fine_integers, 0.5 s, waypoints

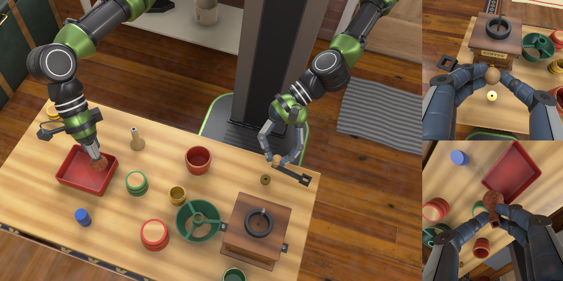R 584 -303 185, 0 0 -100, -67 -75 0, 7, tips 0 -12 145, 12 12 146, -12 11 147. L 443 106 155, 77 6 -64, 8 -100 0, 15, tips 0 17 144, 12 -15 146, -12 -16 145. Base. Camera 927 78 990, -49 -14 -86, -32 95 3
58365,-30284,18519,-29320,11206,40,671,0,-1209,14497,1151,1231,14640,-1151,1112,14672,44335,10557,15506,-28147,-1074,-13228,1509,0,1695,14443,1152,-1490,14567,-1151,-1559,14549,0,0,0

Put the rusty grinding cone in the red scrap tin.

58093,-35824,13795,-29229,11403,40,0,0,-349,14174,1151,478,14334,-1151,362,14368,44337,10548,15512,-28143,-1078,-13228,7,0,162,13820,1151,-133,14001,-1152,-383,14112,-1,6,2
